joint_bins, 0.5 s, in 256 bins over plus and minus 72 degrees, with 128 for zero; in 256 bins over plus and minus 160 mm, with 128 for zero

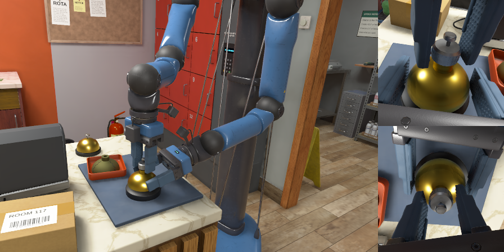R joints -36 49 46 0 -95 33, 580 144 91, -1 0 -100, -5 100 0, 39. L joints -3 -10 96 45 -18 132, 577 144 53, 92 -26 -28, -27 -96 0, 81. Torso joints 711. Base. Camera 1002 669 442, -70 -63 -33, -68 73 6

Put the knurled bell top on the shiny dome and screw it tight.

128 129 126 128 128 24 105 128 128 128 128 128 128 190 128 128 128 128
